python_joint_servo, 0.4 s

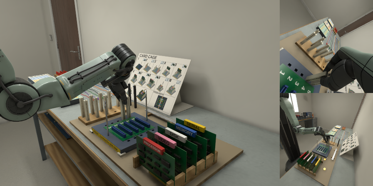R joints -7 14 94 40 -85 -88, 604 204 131, 34 10 -93, -6 99 8, 4, tips 19 39 149, 22 70 150, 9 55 76, -13 51 69. Torso joints 784. Base. Camera 236 -585 447, 48 82 -32, 86 -51 -4
arm.servo_j([-0.125, 0.248, 1.633, 0.703, -1.477, -1.535])
arm.gripper.move(0.004)
arm.move_thumb(0.019, 0.039, 0.149)
arm.move_index(0.022, 0.070, 0.150)
arm.move_middle(0.009, 0.055, 0.076)
arm.move_ring(-0.013, 0.051, 0.069)
torso.move(0.784)
base.move(0.000, 0.000, 0.000)

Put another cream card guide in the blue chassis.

arm.servo_j([-0.201, 0.267, 1.734, 0.674, -1.530, -1.412])
arm.gripper.move(0.010)
arm.move_thumb(0.019, 0.035, 0.149)
arm.move_index(0.021, 0.075, 0.150)
arm.move_middle(0.009, 0.053, 0.080)
arm.move_ring(-0.013, 0.050, 0.074)
